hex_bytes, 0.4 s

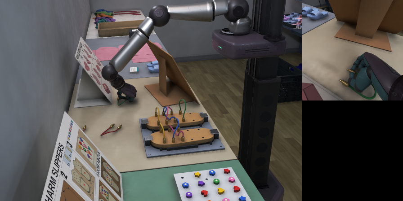R -161 690 1527, -25 89 39, 96 17 24, 1, tips 18 34 107, 19 55 108, 7 44 64, -10 41 57, -22 41 52. Base. Camera 689, -2 42 91, 100 4 0

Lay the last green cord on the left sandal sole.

8C87D44EB8D46F38FAFFF7E879883F7EA84A83E8008077F37F480C7F37FC80C7F8800800800
